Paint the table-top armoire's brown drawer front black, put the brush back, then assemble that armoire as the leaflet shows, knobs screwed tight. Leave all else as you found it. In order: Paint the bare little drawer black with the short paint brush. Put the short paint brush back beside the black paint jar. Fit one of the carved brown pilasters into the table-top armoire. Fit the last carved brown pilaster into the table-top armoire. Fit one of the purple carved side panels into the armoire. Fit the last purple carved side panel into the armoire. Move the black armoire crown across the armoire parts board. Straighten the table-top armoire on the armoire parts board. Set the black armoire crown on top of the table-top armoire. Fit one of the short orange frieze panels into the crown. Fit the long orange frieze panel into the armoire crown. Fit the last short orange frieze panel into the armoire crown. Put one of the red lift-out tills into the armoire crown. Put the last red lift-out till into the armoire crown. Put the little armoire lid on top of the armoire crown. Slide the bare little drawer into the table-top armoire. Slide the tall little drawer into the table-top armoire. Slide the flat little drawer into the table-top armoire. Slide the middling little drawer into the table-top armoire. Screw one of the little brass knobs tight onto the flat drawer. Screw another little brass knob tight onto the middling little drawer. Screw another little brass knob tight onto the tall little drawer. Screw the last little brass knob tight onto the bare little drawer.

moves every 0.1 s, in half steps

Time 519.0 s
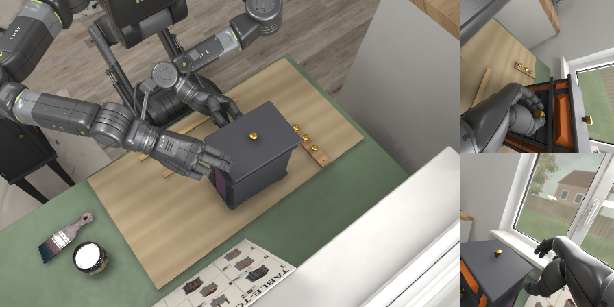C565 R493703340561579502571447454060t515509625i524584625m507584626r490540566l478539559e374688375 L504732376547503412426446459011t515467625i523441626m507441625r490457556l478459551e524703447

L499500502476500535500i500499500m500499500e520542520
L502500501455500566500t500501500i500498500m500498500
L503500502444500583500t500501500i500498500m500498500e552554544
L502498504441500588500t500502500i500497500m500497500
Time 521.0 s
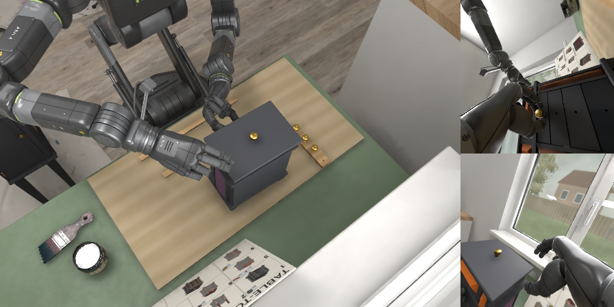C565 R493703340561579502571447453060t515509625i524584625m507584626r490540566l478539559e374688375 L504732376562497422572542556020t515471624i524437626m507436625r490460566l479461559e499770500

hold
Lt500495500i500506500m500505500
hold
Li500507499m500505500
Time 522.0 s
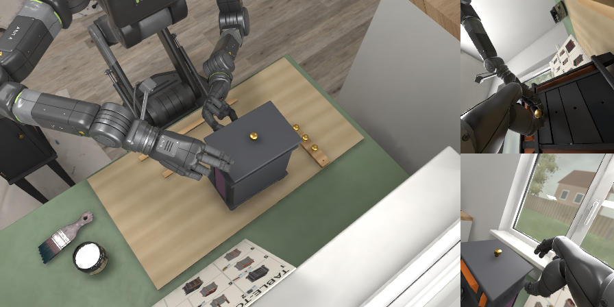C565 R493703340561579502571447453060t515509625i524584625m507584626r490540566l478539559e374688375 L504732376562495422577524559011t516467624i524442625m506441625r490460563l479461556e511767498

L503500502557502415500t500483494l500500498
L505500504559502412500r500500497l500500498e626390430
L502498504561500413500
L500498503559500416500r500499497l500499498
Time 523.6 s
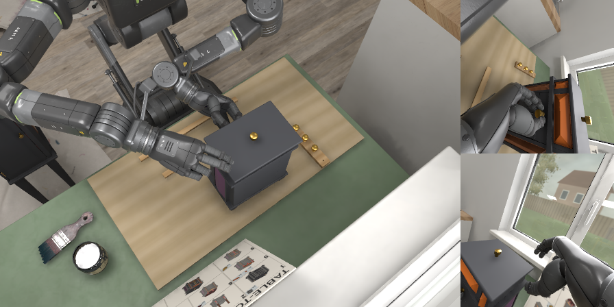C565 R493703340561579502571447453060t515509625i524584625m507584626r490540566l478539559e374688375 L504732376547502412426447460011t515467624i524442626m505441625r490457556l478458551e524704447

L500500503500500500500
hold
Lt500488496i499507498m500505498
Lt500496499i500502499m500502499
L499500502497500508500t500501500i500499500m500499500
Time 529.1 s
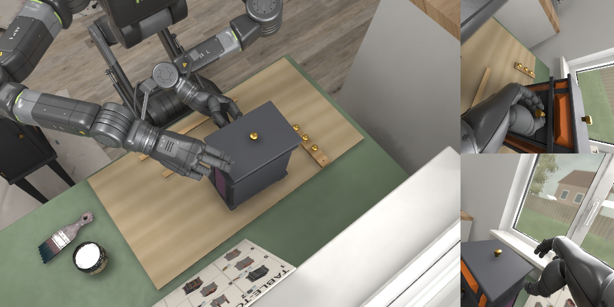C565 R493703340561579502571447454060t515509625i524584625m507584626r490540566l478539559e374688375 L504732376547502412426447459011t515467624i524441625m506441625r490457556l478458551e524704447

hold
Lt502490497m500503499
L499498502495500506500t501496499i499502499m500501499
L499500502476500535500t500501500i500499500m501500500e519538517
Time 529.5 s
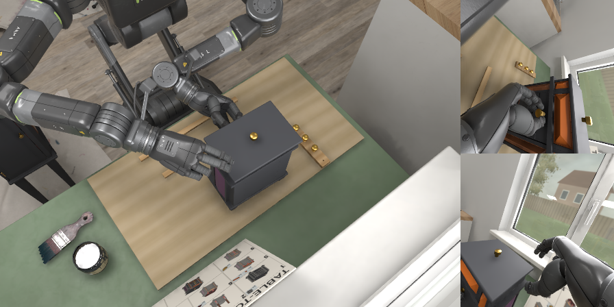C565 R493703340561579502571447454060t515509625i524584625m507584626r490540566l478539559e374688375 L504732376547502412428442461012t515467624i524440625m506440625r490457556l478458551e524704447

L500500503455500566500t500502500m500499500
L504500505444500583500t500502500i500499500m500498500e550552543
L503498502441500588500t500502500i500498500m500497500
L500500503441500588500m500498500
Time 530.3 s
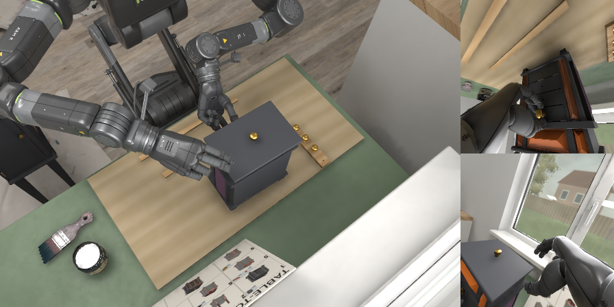C565 R493703340561579502571447454060t515509625i524584625m507584626r490540566l478539559e374688375 L504732375553491415537413532018t514471624i524438625m506438625r490457556l478458551e540731470

L500498503440500585500i500499500r500501500
L498498503440500585500t500499500r500501501l500501501
L496498502440502585500m500499500r500500503
L498498503439502587500r500501504l500501504e418604581
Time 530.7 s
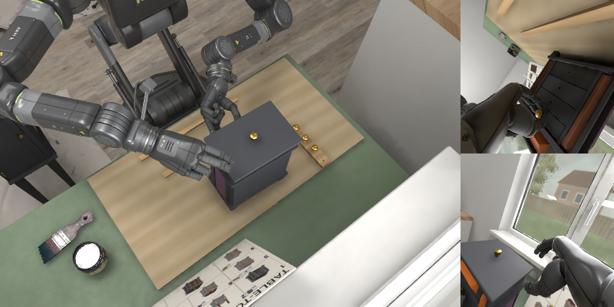C565 R493703340561579502571447454060t515509625i524584625m507584626r490540566l478539559e374688375 L504732375559492419576470558018t515470624i524437625m506437625r490458558l478459552e536749486

L498496503440500585500r500503505l501503505
L498496503440500585500r500502506l501502506
L499498502444500580500l501501504
L500502503464498551500r500499503l500499503
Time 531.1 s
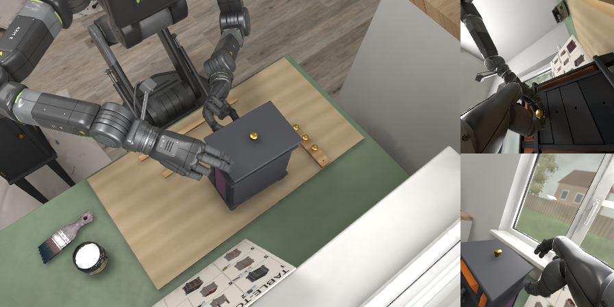C565 R493703340561579502571447453060t515509625i524584625m507584626r490540566l478539559e373688375 L504732376562498421573539556019t514470624i524437625m506437625r490460564l479461558e506768498

L502502504485498519500m500499501r500500502l500500502
L502498504
L500498503498500499500
hold
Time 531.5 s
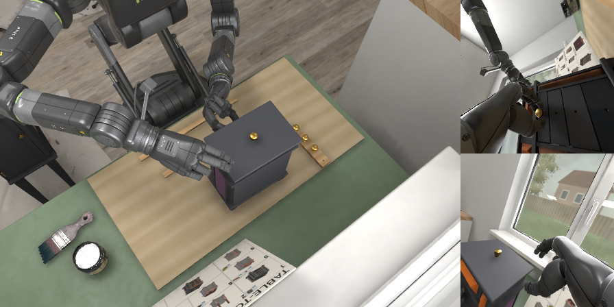C565 R493703340561579502571447454060t515509625i524584625m507584626r490540566l478539559e374688375 L504732376562497422572542556019t514470624i524437625m506436625r490460565l478461559e498770500

hold
Lt501495500i500505500m500505500
hold
Lt500495500i499505500m500506500
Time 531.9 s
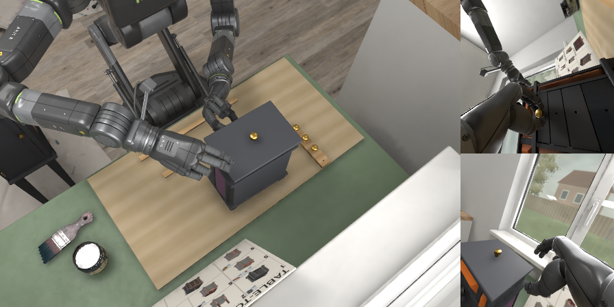C565 R493703340561579502571447454060t515509625i524584625m507584626r490540566l478539559e374688375 L504732376562497422572542555013t515468625i524440626m506440626r490460566l478461559e498770500

Lt500500499i499501500
Lt501493498i499504499m500503498
Lt501486496i499507498m500506497r500500497l501499498
Lt502480494i499509497m500507496l501499497
Lt502482494r500500497
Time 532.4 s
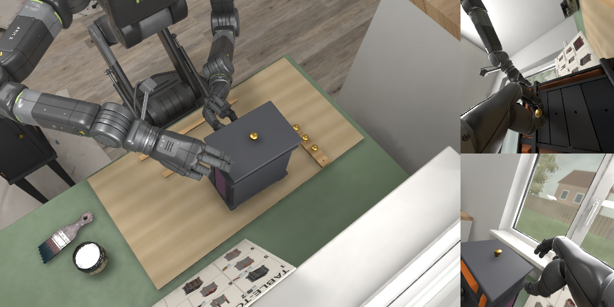C565 R493703340561579502571447454060t515509625i524584625m507584626r490540566l478539559e374688375 L504732376562497422572542555011t515467624i524441626m506441625r490460563l479460557e498770499

L500498503512500481500t502482494i498509497m500508496r500500497l501499498
L500496500534500448500r500500497l501500498e636462480
L502498501551500423500l500500498
L503500502557500415500r500500497l500500498
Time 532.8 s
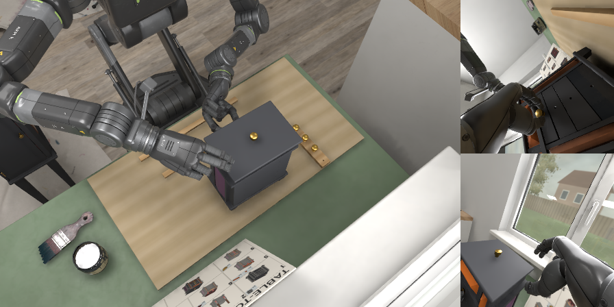C565 R493703341561579502571447454060t515509625i524584625m507584626r490540566l478539559e374688375 L504732376560492421579497561011t515467624i524441626m507441625r490460560l479460555e520763495

L503500502560500415500
L503500502561500413500m499508497r500499497l500499498
L503500502560500415500
L504498501560500415500
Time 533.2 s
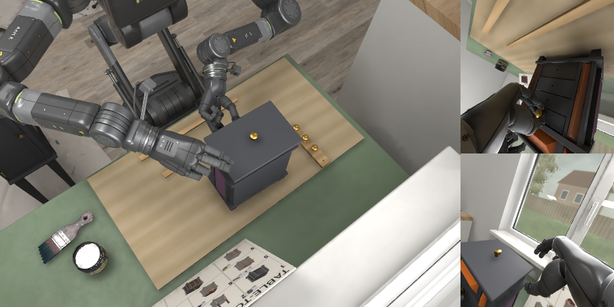C565 R493703340561579502571447453060t515509625i524584625m507584626r490540566l478539559e373688376 L504732376555489417555429545010t515467624i524441626m506441625r490459557l478459552e541740480

L504498501560500415500r500499499l500499498
L504498501560500415500
L504496501561500413500
L504496501560500415500r499499499
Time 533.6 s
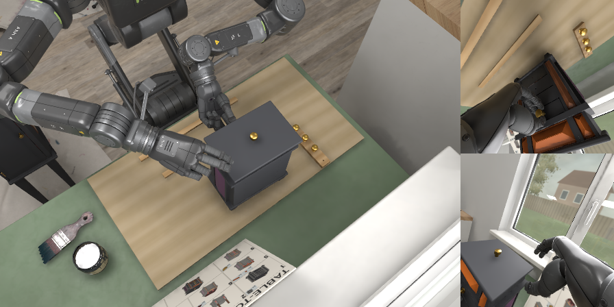C565 R493703340561579502571447453060t515509625i524584625m507584626r490540566l478539559e374688375 L504732376548493413498400508010t517467625i524441626m506442625r490458556l478458551e540721464

L503498500560498415500
L503498500558498414500t498482494m500506498r500498499
L503496500558498414500e441450445
L503496500558498414500t494482494m500504498r500499500e441466455
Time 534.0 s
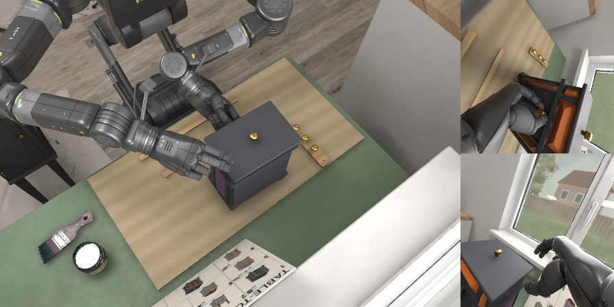C565 R493703340561579502571447453060t515509625i524584625m507584626r490540566l478539559e374688375 L504732376546499411440426470008t522466624i524440626m505445625r490457556l478458551e530708451

L503496500546498432500
L503496500523498467500t488484494i498511496
hold
Lt486486494
hold
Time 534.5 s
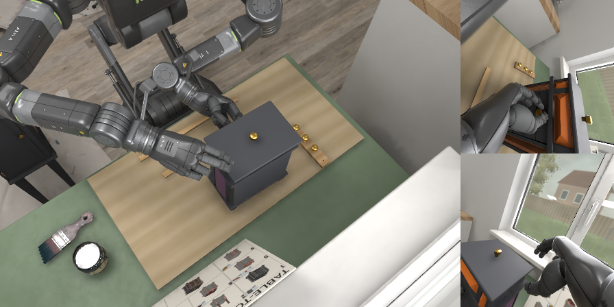C565 R493703340561579502571447454060t515509625i524584625m507584626r490540566l478539559e374688375 L504732376547502412426446460006t524464624i524441626m505445624r490457556l478458551e524705447

Lt495490497i499508497m501502499
Lt496496499i500503499m500501500
L503496500500500500500t500500501i500499500m500499500
L503496500t499501500i499498500m500498500
Lt499502500i499498500m500497500
Lt499502500i500497500m500498500
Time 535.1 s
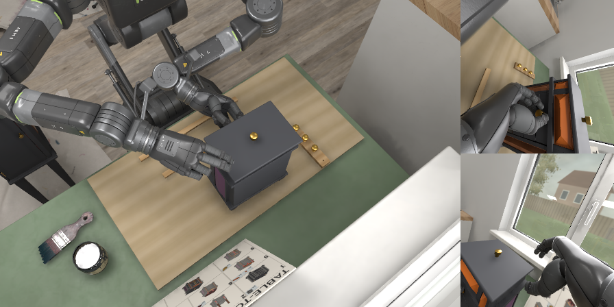C565 R493703341561579502571447454060t515509625i524584625m507584626r490540566l478539559e374688375 L505732376547502412426447459011t524466624i524439626m505442625r490457556l478458551e524705447

Lt498506500i500494500m500493500r500501501l500501501
Lt494510500i500493500m501489500r500500503
Lt492512500r500501505l500501504
Lt490512501m501495501r500503505l501501503
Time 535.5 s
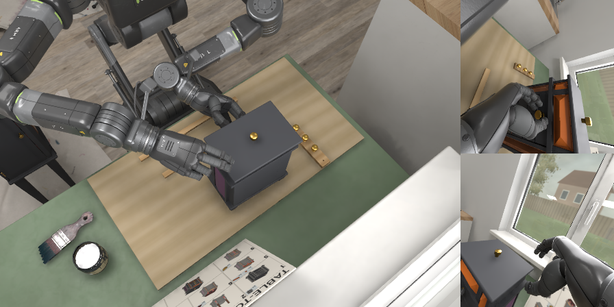C565 R493703340561579502571447454060t515509625i524584625m507584626r490540566l478539559e374688375 L505732376547502412426447459027t519474624i524432626m506431625r490458559l478460553e524705447

Lt491509501r500502506l501501506
Lt492507500r500500503
L493498500t495504500m500501500r500499503l500501504e495492496
L481494518r500500502l500500502e487446488
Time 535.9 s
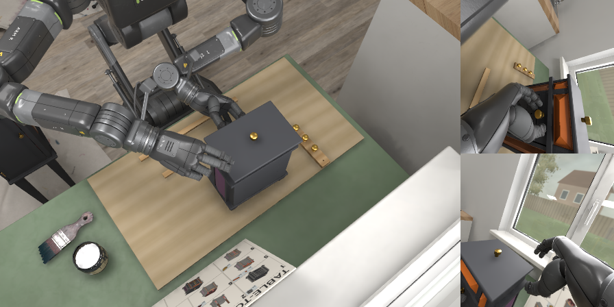C565 R493703340561579502571447453060t515509625i524584625m507584626r490540566l478539559e374688375 L505732376547502412426447459035t510481624i524431626m506431626r490459564l478461558e524704447

L471488538t502496501e479412481
L473482545500498507500t504494501l501500501e486420489
L481484541498496516500e497448498
L497488533494490531500t503496500e518480509
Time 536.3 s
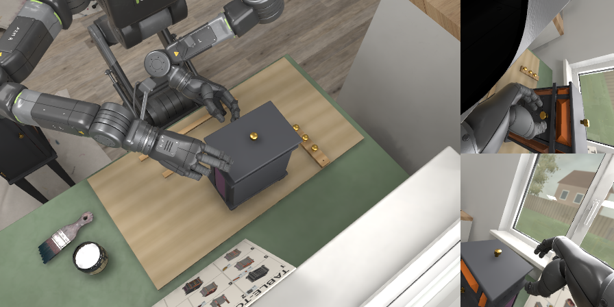C565 R493703340561579502571447454060t515509625i524584625m507584626r490540566l478539559e374688375 L500729384548504412430441459030t514476625i524431626m506432625r490459566l479461559e521689445

L511494528492486544500e538512519
L519500525490482553500e554530528
L526502522488482556500e556516532
L531504521488480556500e552486534
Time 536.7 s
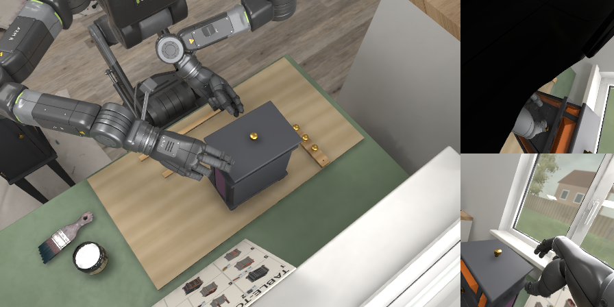C565 R493703340561579502571447453060t515509625i524584625m507584626r490540566l478539559e374688375 L505730389555518418463418457028t515475625i524431626m506432625r490459566l479461560e531692450

L534504521488478556500e555468540
L538506519488476556500e558488546
L542508517488474556500e560518550
L545510517486472555500
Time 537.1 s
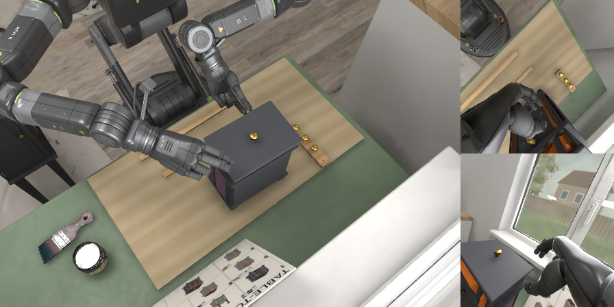C565 R493703340561579502571447454060t515509625i524584625m507584626r490540566l478539559e374688376 L513732393558535427507408462028t515475625i524431626m506432625r490459566l479461560e544690460

L548514516487472553500
L551512516488470552500
L553512516490468550500
L558514514490466550500e537546561
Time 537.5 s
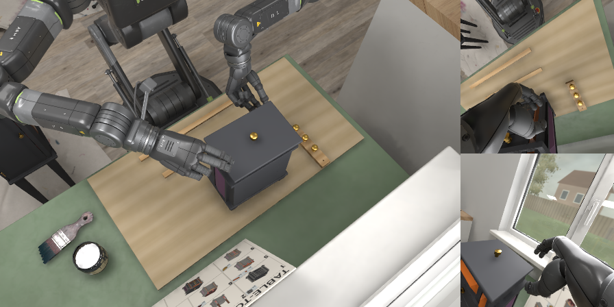C565 R493703340561579502571447454060t515509625i524584625m507584626r490540566l478539559e373688375 L524736396558551437548416475028t515475625i524431626m506432625r490459566l479461560e555698472

L559516512489462547500e531548561
L562518512490460546500
L561518509490460546500
L559518505493458545500
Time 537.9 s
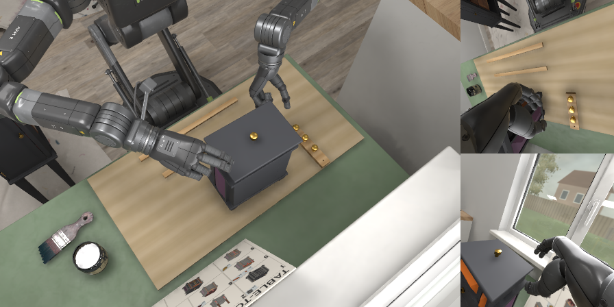C565 R493703340561579502571447454060t515509625i524584625m507584626r490540566l478539559e373688376 L537741398554567450578437499028t515475625i524431626m506432625r490459566l479461560e561706485

L559516502496456542500
L558516499497454540500
L556516495497454540500
L554516488498452539500
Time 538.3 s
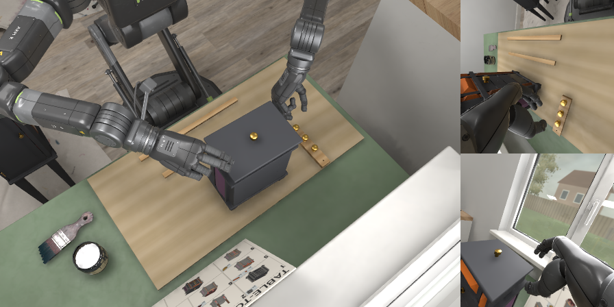C565 R493703340561579502571447453060t515509625i524584625m507584626r490540566l478539559e373688376 L548745397546582466588463528028t515475625i524431626m506432625r490459566l479461560e562711490

L549516485499452537500
L543514480502452537500
L541514476503450535500
L536514472505450534500
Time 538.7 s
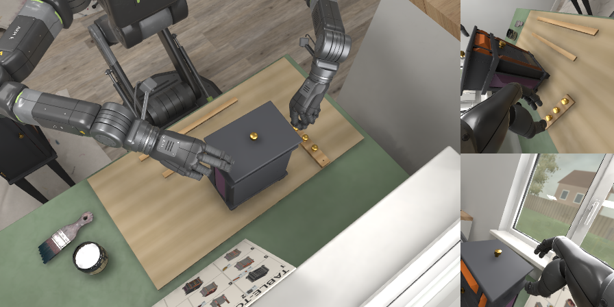C565 R493703340561579502571447454060t515509625i524584625m507584626r490540566l478539559e373688376 L557749393531593482580484559028t515475625i524431626m506432625r490459566l479461560e560714489

L533516470505450534500
L528516466506450535500
L525520467507450533500
L521522469507454528500
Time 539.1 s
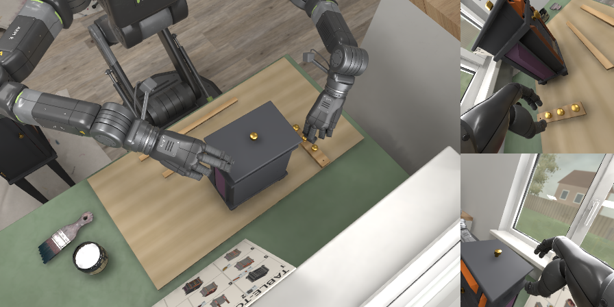C565 R493703340561579502571447454060t515509625i524584625m507584626r490540566l478539559e373688376 L562754386511599496556498583028t515475625i524431626m506432625r490459566l479461560e557715482

L517526475506462522500
L511526483504472518500
L506526489502482511500
L502516497
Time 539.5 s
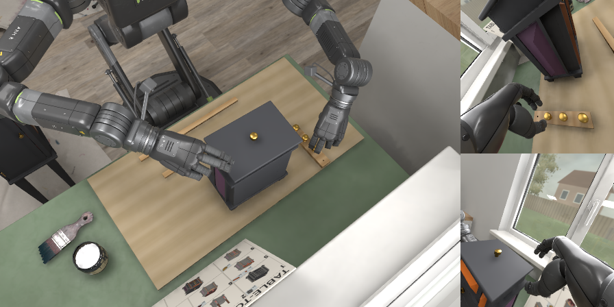C565 R493703340561579502571447454060t515509625i524584625m507584626r490540566l478539559e373688376 L564760382500600500540500592028t515475625i524431626m506432625r490459566l479461560e553717477

L500506500500498500500
hold
hold
hold
L499520502
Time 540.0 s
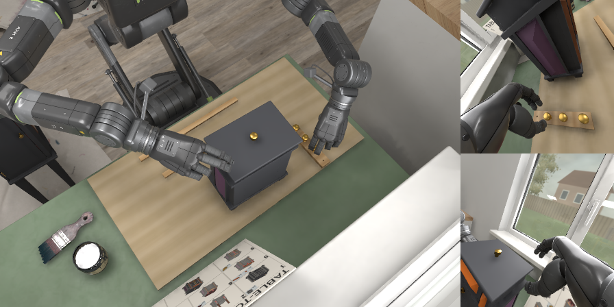C565 R493703340561579502571447454060t515509625i524584625m507584626r490540566l478539559e373688376 L564760382500600500539500592028t515475625i524431626m506432625r490459566l479461560e553717477

L499542502
L498548503
L499534502e494508498
L500520503
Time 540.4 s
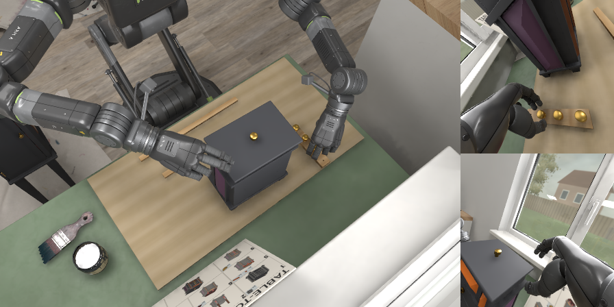C565 R493703340561579502571447453060t515509625i524584625m507584626r490540566l478539559e373688376 L564769382500600500539500592028t515475625i524431626m506432625r490459566l479461560e551720476

hold
hold
hold
Lt500494500i500506500m500505500
hold
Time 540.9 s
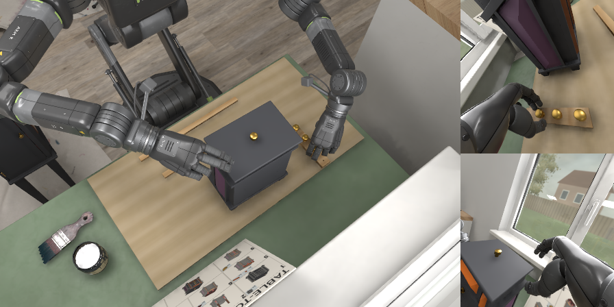C565 R493703340561579502571447454060t515509625i524584625m507584626r490540566l478539559e373688376 L564770382500600500539500592023t515472625i524434626m506434626r490459566l479461560e551720476

Lt500494500i500507500m500505500
Lt500495500i500507500m500505500
Lt500495500i500507500m500505500
Lt500500499i500507500m500505500
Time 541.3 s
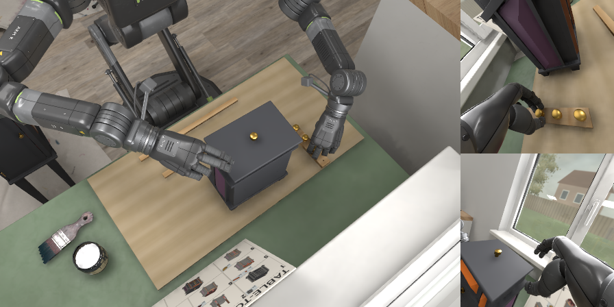C565 R493703340561579502571447454060t515509625i524584625m507584626r490540566l478539559e373688376 L564770382500600500539500592013t515468625i524440627m506440626r490459566l479461560e551720476

L499498502t500497499i500503499m500501499
Lt501491497i499505498m500503498l500500499
Lt502484496i499505498m500504498r500500497l500500497
Lt502482495i498508497m500506498
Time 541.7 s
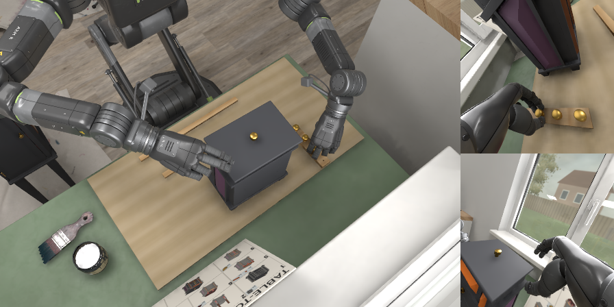C565 R493703340561579502571447454060t515509625i524584625m507584626r490540566l478539559e373688376 L564770382500600500539500592011t515467624i524441626m506440625r490459564l479461558e551720476

Lm500506497r500500497
Li498509496m500507497r500500497l501499498
Lt502485495l501499498
Li498509497r500500497l501499498
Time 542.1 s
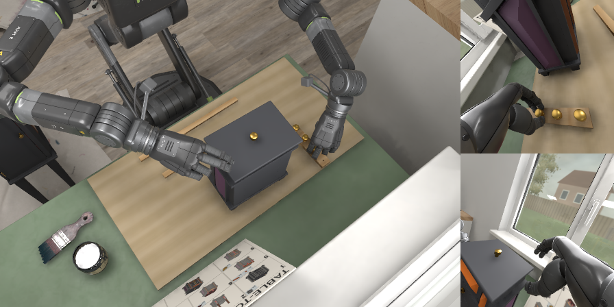C565 R493703340561579502571447454060t515509625i524584625m507584626r490540566l478539559e373688376 L564770382500600500539500592011t515467624i524442626m506440625r490459561l479460555e551720476

Lr500500497l500500498
hold
Lt502487496i498508497m499505498r500499497l500500498
L500494503t502489497i499507498l500499498
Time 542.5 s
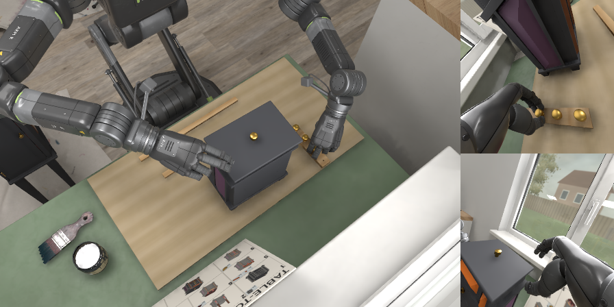C565 R493703340561579502571447454060t515509625i524584625m507584626r490540566l478539559e373688376 L564770382500600500539500592011t515467624i524441626m506440625r490459558l479460553e551720476

L500476503m500504498
L499452504r500499499l500499499
L493436512498500499500l500499499
L487432523496500495500
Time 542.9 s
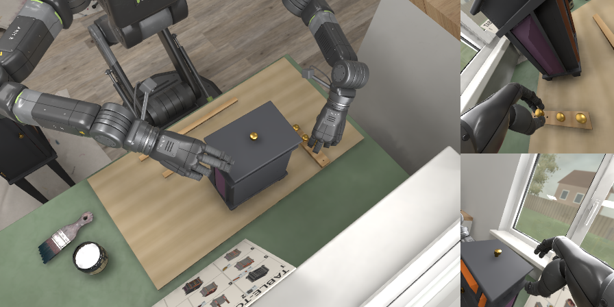C565 R493703340561579502571447453060t515509625i524584625m507584626r490540566l478539559e373688376 L563760383501600499539500592011t515467625i525441626m506440625r490458557l478458551e553718478

L473438539493500490500r499499499
L457450553488502483500
L444460558483502477500t502487496i498508497m499505498
L427468553476504469500t502486496i497509497m499506498
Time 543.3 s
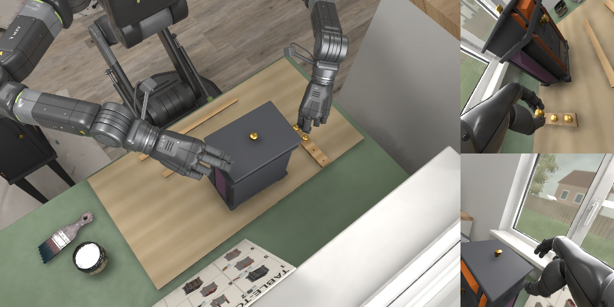C565 R493703341561579502571447454060t515509625i524584625m507584626r490540566l478539559e373688376 L554750393515598489540504591011t515467625i525442626m506440625r490457556l478458551e560719493

L412472546471506463500t502484495e518510572
L405476536466508459500e507516550
L403480525463510457500
L405484513463510457500t502485495i498510496m500506497
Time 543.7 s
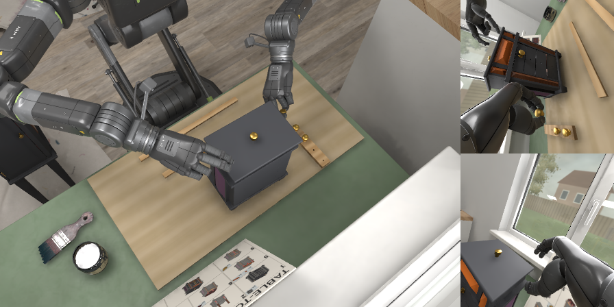C565 R493703341561579502571447454060t515509625i524584625m507584626r490540566l478539559e373688376 L536746399542583464548514587011t515466624i524441626m506440625r490457556l478458551e562723505

L408486503461512455500
L412486493461514455500
L417488487460514457500
L420490479460516457500
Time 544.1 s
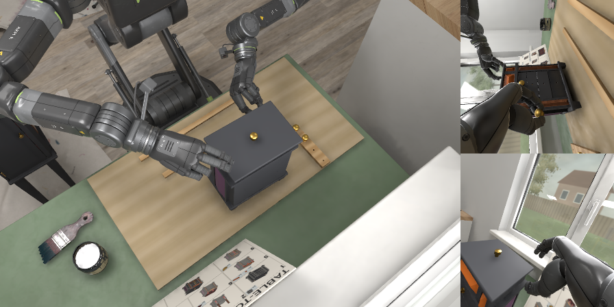C565 R493703340561579502571447454060t515509625i524584625m507584626r490540566l478539559e373688376 L518742396559553439561520576011t515467624i524441626m506441625r490457556l478458551e556735502

L424494475460516457500
L430496467459518459500
L436500459460520460500e457544485
L454502452467518465500e466530482
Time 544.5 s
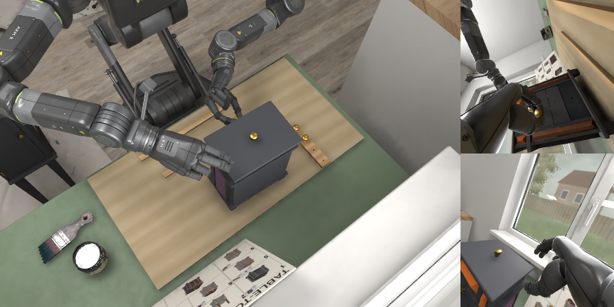C565 R493703340561579502571447453060t515509625i524584625m507584626r490540566l478539559e374688375 L504741387560516421576520562011t515467624i524441626m506441625r490457556l478458551e546746499

L473502449473516472500
L493502457482510484500
L507500468492506491500
L508498483
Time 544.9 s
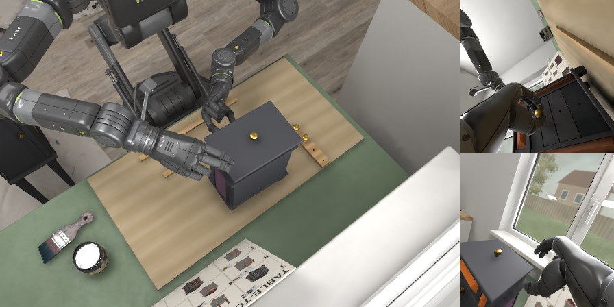C565 R493703340561579502571447454060t515509625i524584625m507584626r490540566l478539559e374688375 L502741378555501417582517554010t515467624i524441626m506441625r490457556l478458551e541749495

hold
hold
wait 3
L502496504
hold
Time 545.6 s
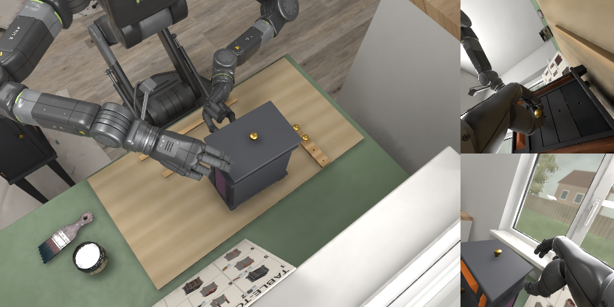C565 R493703340561579502571447453060t515509625i524584625m507584626r490540566l478539559e374688375 L502741378555501416582517554010t515467624i524441626m506441625r490457556l478458551e541749495

hold
Lt501485495m500505498l501501501
Li499507498
hold
Ll501501501
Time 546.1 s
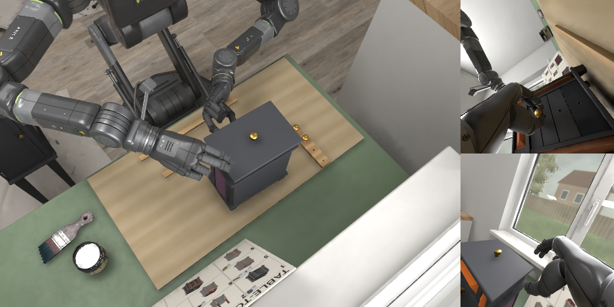C565 R493703340561579502571447453060t515509625i524584625m507584626r490540566l478539559e374688375 L502741378555501416582517554011t515466624i524441626m506440625r490457556l479459552e541749495

hold
Ll501501501
Lm500506497l501501501
hold
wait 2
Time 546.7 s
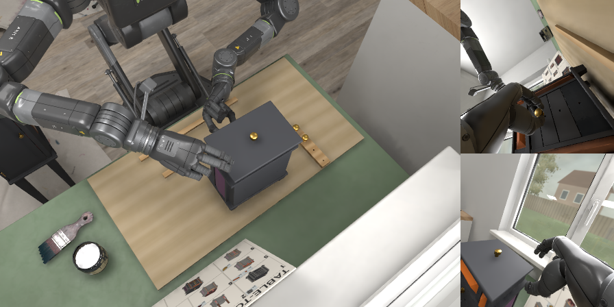C565 R493703340561579502571447454060t515509625i524584625m507584626r490540566l478539559e374688375 L502741378555501416582517554011t515466624i524441626m506440625r490457556l479460552e541749495

L507498498497498500500
L512498494
L512498491
L508498493498500499500
